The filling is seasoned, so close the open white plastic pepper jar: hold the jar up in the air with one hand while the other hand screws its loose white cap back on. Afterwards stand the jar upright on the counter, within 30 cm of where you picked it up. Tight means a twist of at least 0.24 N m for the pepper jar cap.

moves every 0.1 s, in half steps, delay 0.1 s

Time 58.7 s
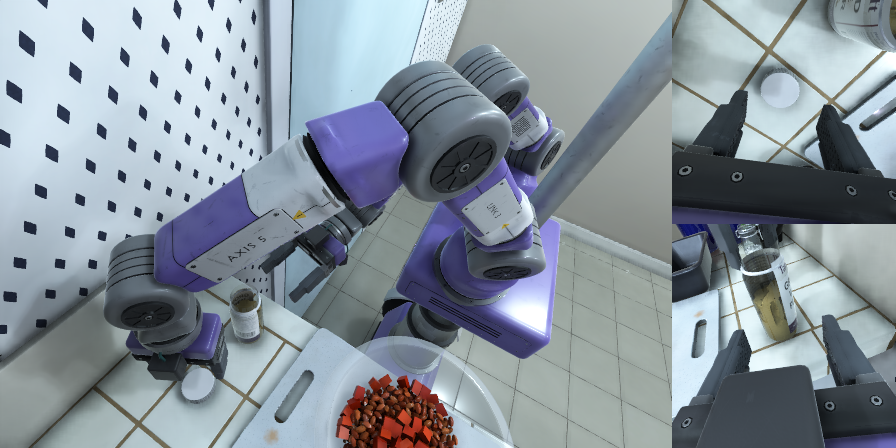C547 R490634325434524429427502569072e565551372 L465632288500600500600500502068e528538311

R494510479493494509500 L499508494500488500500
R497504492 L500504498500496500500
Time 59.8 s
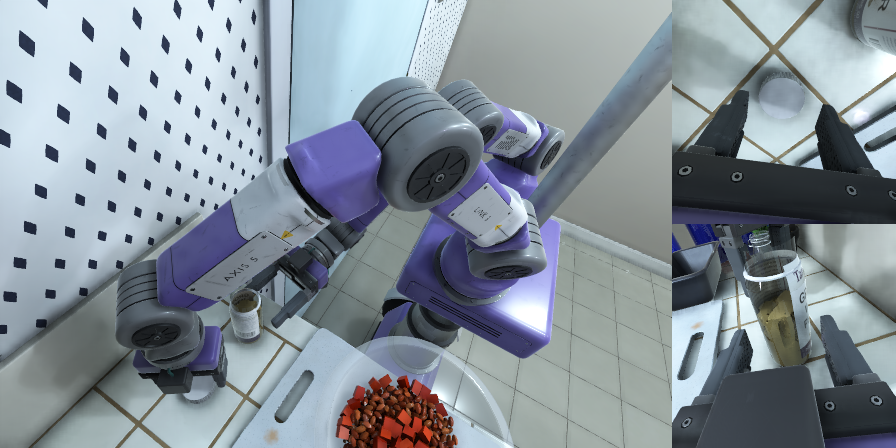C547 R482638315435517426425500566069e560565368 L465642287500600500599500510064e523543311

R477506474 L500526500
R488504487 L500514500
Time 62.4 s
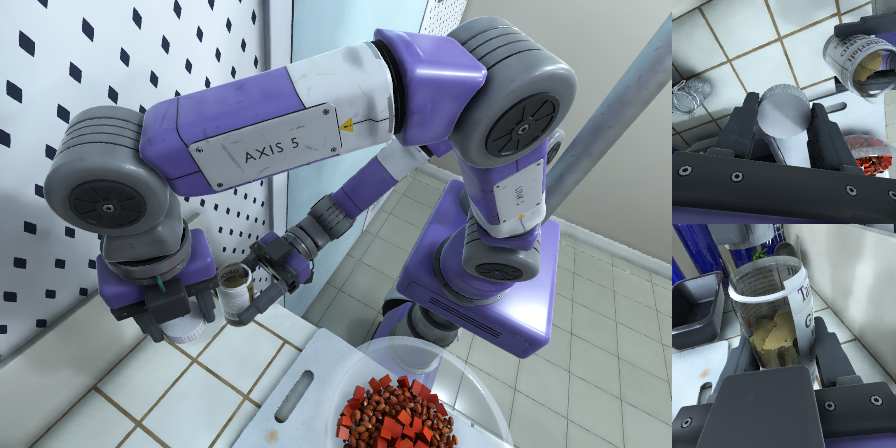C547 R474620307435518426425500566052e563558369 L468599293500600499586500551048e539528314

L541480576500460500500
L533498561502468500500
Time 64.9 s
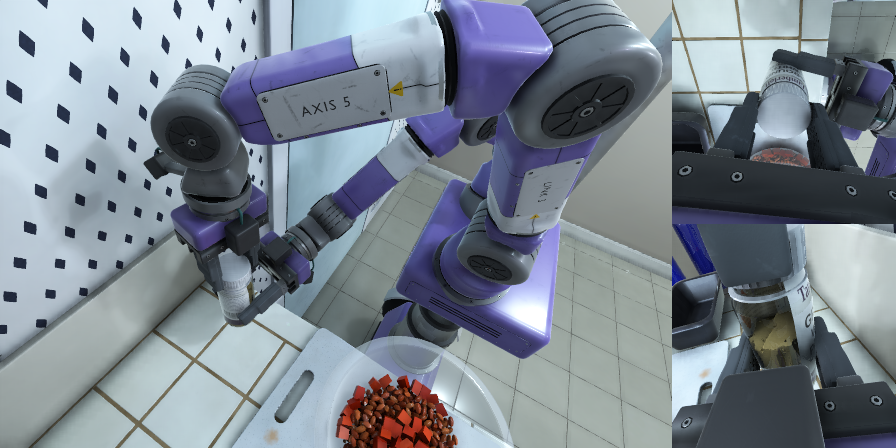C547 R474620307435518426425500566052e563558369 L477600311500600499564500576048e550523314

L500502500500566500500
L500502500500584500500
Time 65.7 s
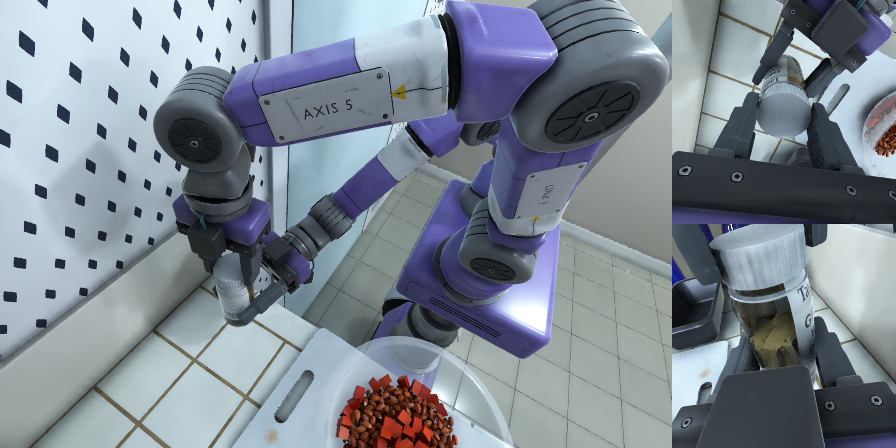C547 R474620307435518426425500566052e563558369 L477600311499600500592500461048e550523313

L502502500502608500500
L500502500502610500500
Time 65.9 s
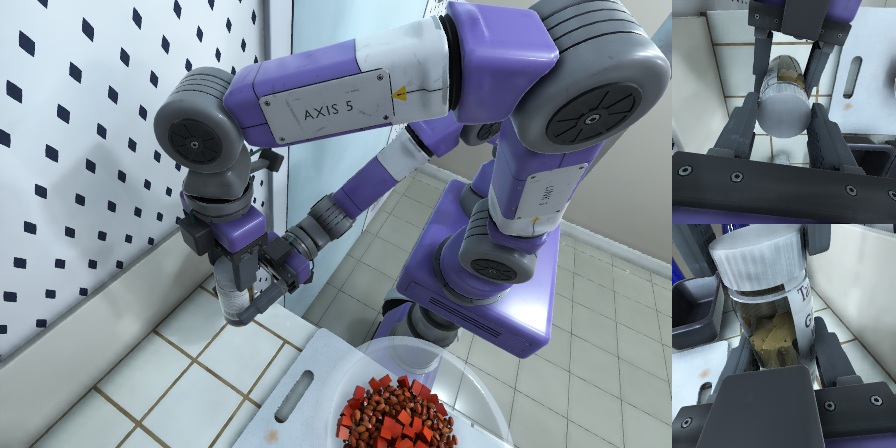C547 R474620307435518426425500566052e563558369 L477600311499600500569500428048e550523312

L500502500500610500500
L500502500500608500500
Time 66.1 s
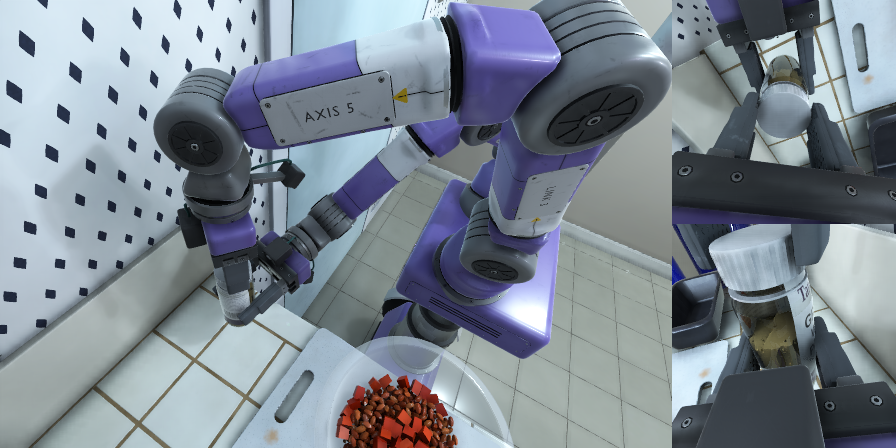C547 R474620307435518426425499566052e563557369 L477600311499600501534501406048e550523312

L502502500500608500500
L500502500500608500500
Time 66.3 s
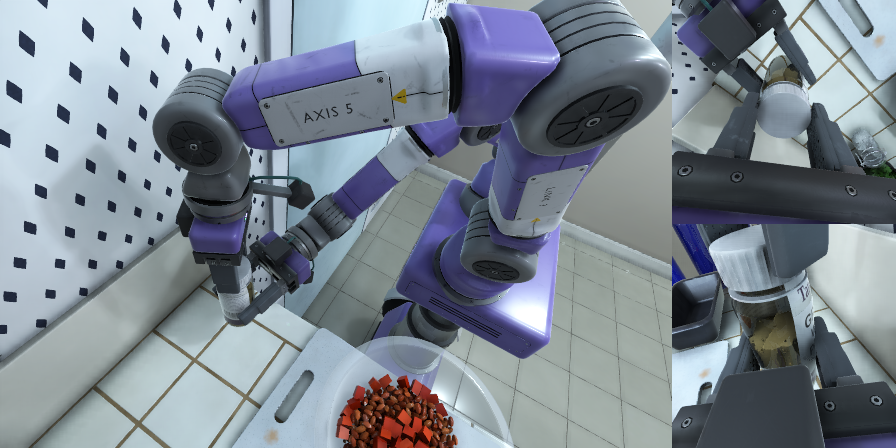C547 R474620307435518426425500566052e563557369 L477600311500600501494501400048e550523312

L500502500500608500500
L500502500500608500500
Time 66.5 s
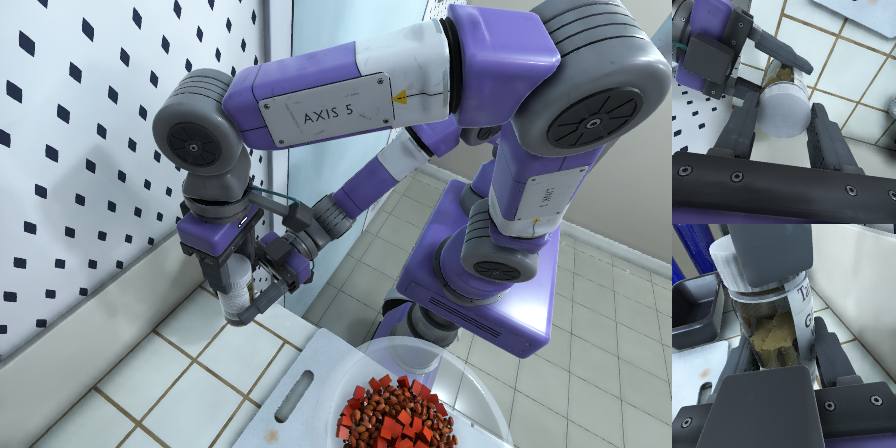C547 R474620307435518426425500566052e563557369 L477600311500600501455501411048e550523312

L500502500500608500500
L500502498500608500500
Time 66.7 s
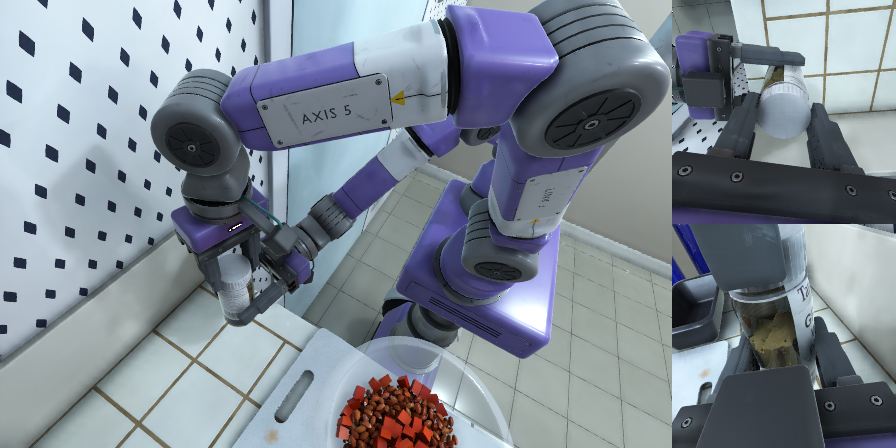C547 R474620307435518426425500566052e563557369 L477601311500600501423501436048e550523311

L500502498500602500500
L500502500500594500500
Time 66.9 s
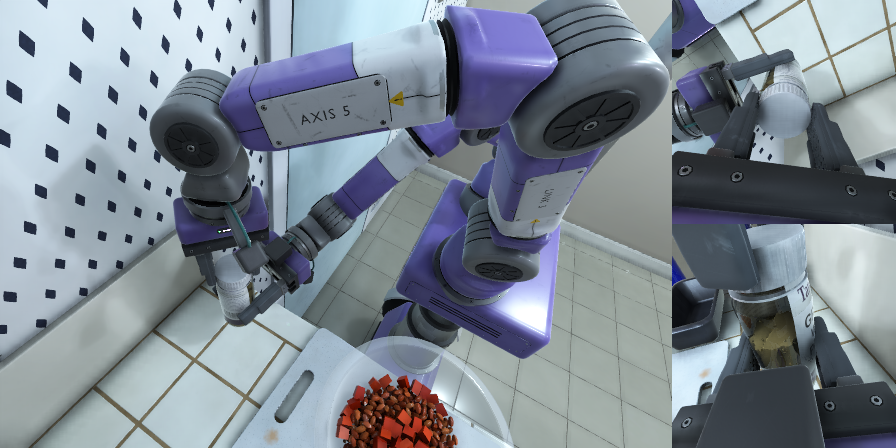C547 R474620307435518426425500566052e563557369 L477601311500600501404501472048e550523311

L500502500500584500500
L500502500500572500500
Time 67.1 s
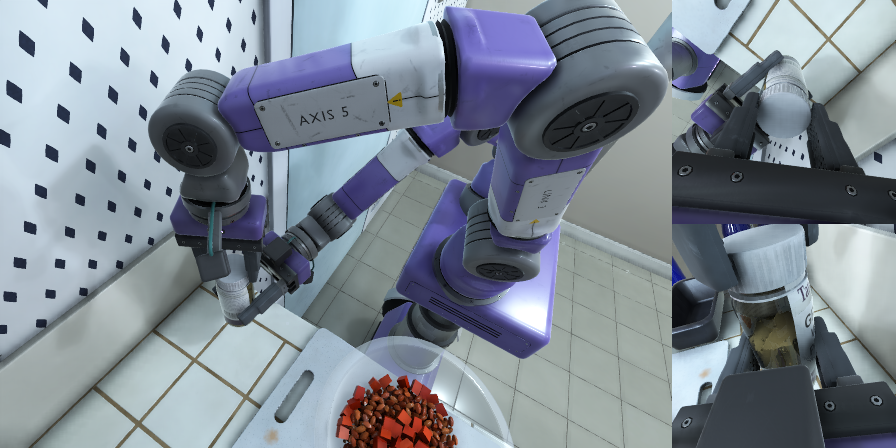C547 R474620307435518426425500566052e563557369 L477601311501600501400501508048e550524311

L500502500500560500500
L500502500500550500500
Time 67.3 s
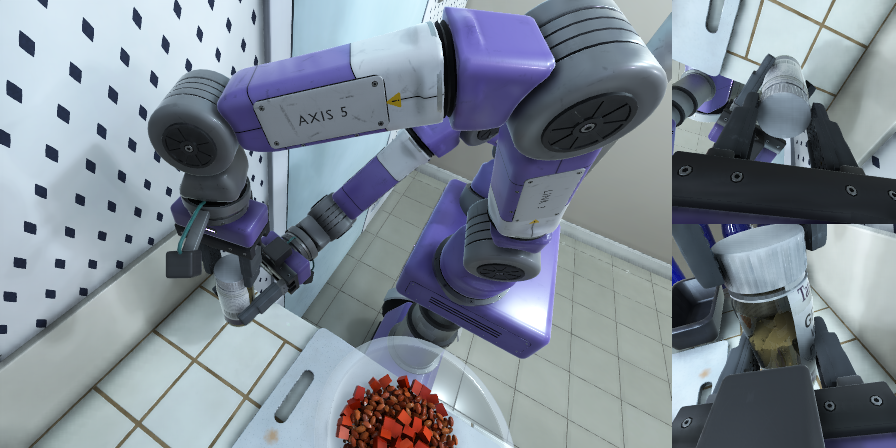C547 R474620307435518426425500566052e563557369 L477601311501600501406501535048e549524311

L500502500500538500500
L500502500500528500500
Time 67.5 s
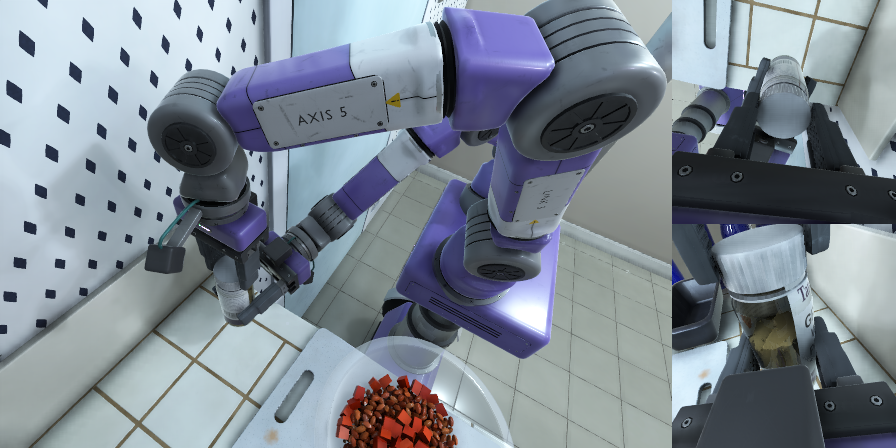C547 R474620307434518427426500567052e564557368 L477601311501600501414500551048e549524311

L502502500498516500500
L502502500
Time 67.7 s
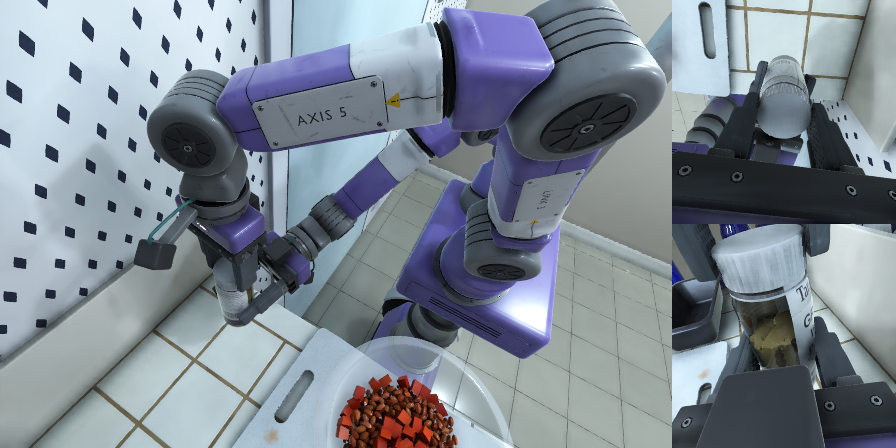C547 R474620307434518427426500567052e564557368 L477601311501600501420500560048e549524311

hold
L500502500500502498500
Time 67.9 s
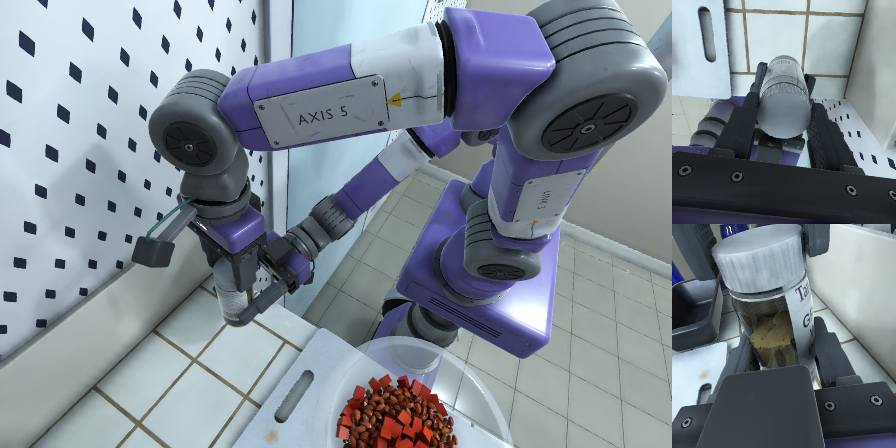C547 R474620307434517427426500567052e564557368 L477601311500600500421500561048e550524311

hold
hold
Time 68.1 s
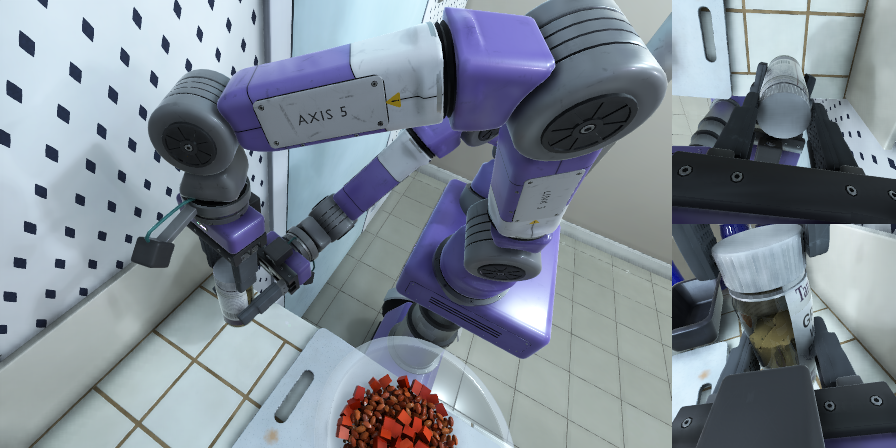C547 R474620307434518427426500567052e564557368 L477601311501600500421500561048e549524311

L502502500500508500500
L502502500500514500500
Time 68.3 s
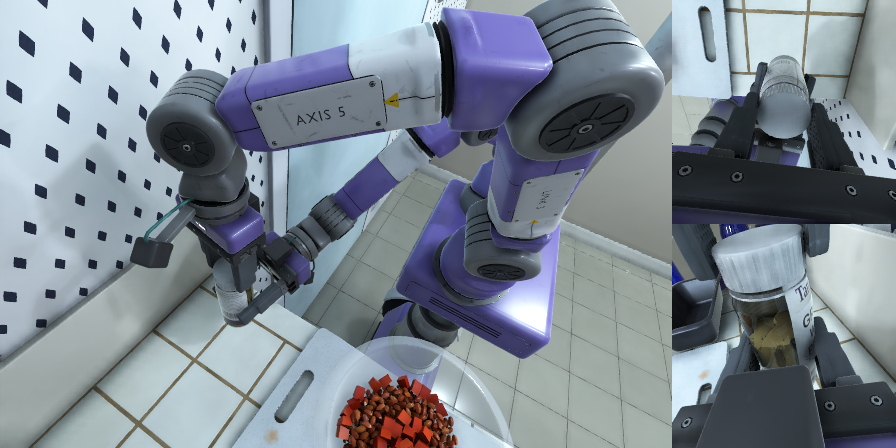C547 R474620307434518427426500567052e564557368 L477601311501600500421501561048e549524311

L502502500500516500500
L502502500500514498500
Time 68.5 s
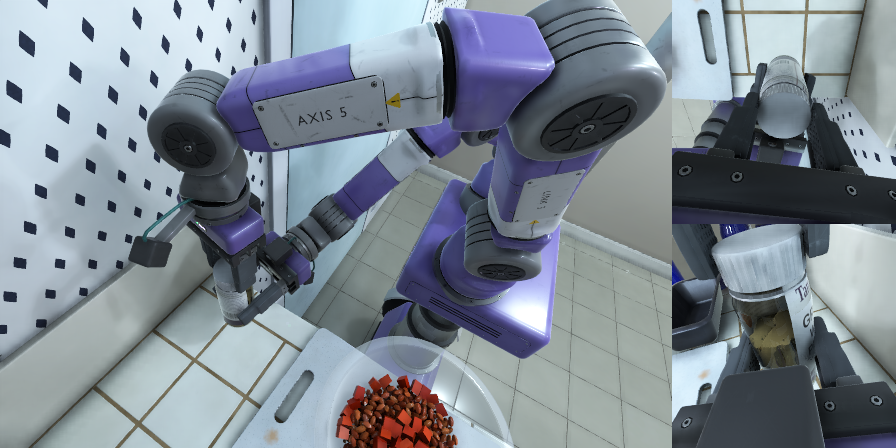C547 R474620307434518427426500567052e564557368 L477601310501600500424500565048e549524311

L502502502500510498500
hold
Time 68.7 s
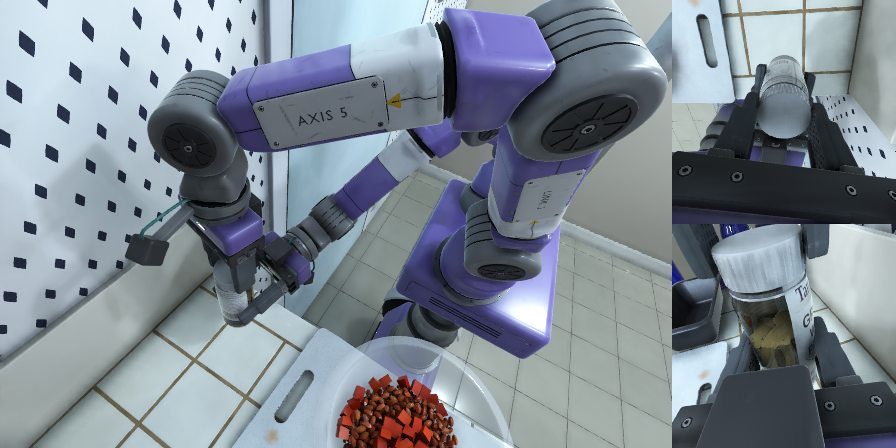C547 R474620307434518427426500567052e564557368 L477601310501600500427500568048e549524311

hold
L502502500500508500500
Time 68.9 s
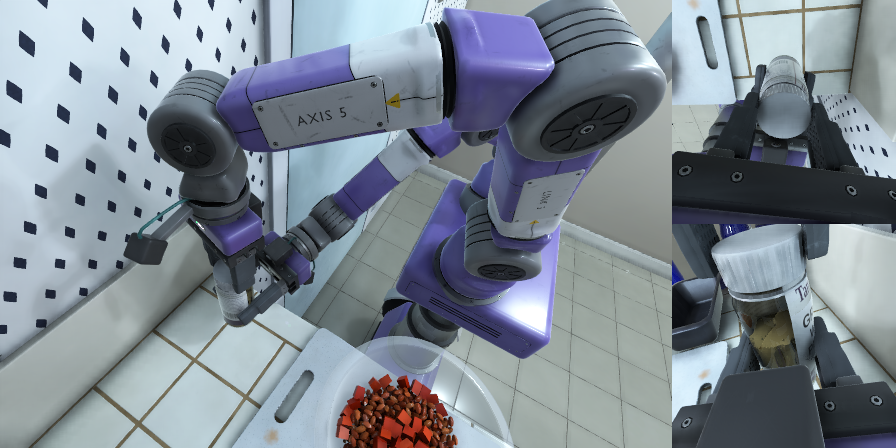C547 R474620307434518427426500567052e564557368 L477601310501600500428500569048e549524311

L502502500500514500500
L502502500498516498500
